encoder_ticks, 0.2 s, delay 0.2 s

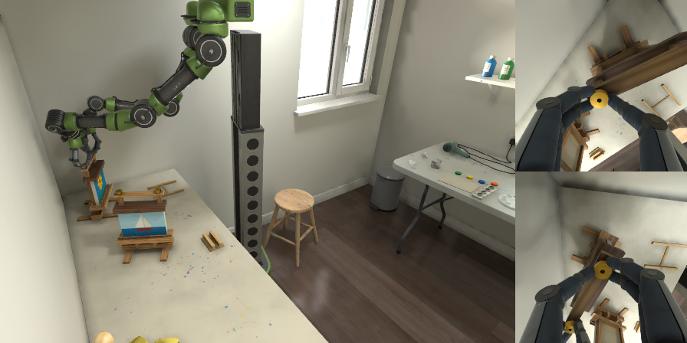R joints -14 24 82 10 -67 165, 662 -61 302, 1 1 -100, -89 -46 -1, 15, tips 0 -16 144, 12 16 146, -12 16 146. L joints -7 43 50 37 -110 69, 667 86 300, 0 0 -100, -59 -81 0, 16, tips 0 17 144, 12 -17 146, -12 -17 146. Torso joints 810. Base. Camera 284 1533 955, -26 -84 -47, -96 28 1
1892,2326,2979,2162,1289,3931,15,0,-16,144,12,16,146,-12,16,146,1967,2541,2614,2467,792,2829,16,0,17,144,12,-17,146,-12,-17,146,810,0,0,2048

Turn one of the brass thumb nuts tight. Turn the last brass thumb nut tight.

1913,2346,2952,2300,1236,3711,15,0,-17,144,12,17,146,-12,17,147,1973,2487,2715,2501,882,3019,17,0,18,144,12,-18,146,-12,-18,146,811,0,0,2048
